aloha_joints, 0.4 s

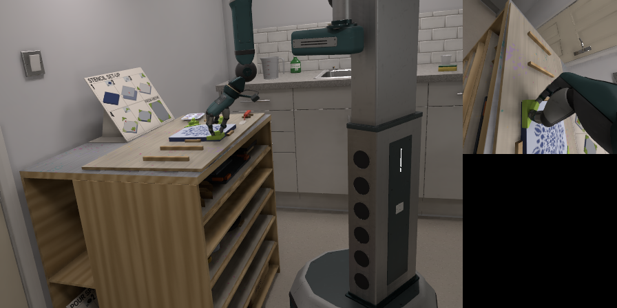R joints -57 61 119 -40 -32, 322 399 899, 33 -6 -94, 14 99 -2, 9, tips 15 29 124, 16 63 126, 7 44 67. Torso joints 842. Base. Camera -869 1216 1227, 77 -57 -28, -61 -79 -9
[-1.001, 1.067, 2.069, -0.698, -0.554, 0.09, 0.015, 0.029, 0.124, 0.016, 0.063, 0.126, 0.007, 0.044, 0.067, 0.842, 0.000, 0.000, 0.000]

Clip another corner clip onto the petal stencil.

[-0.999, 1.112, 2.034, -0.705, -0.555, 0.00, 0.016, 0.033, 0.123, 0.016, 0.058, 0.124, 0.007, 0.044, 0.067, 0.841, 0.000, 0.000, 0.000]
